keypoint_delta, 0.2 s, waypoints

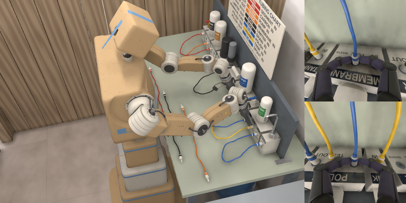R 400 1365 1067, 34 94 7, -20 0 98, 14, tips 0 -16 128, 0 14 130. L 367 1366 1227, 40 91 -12, -19 21 96, 15, tips 0 16 129, 0 -15 130. Base. Camera 1428, -5 74 67, 100 7 0

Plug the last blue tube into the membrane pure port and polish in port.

R498493498500500494499500503t500499500i500500500 L496493504500501504502499496t500500500i500500500
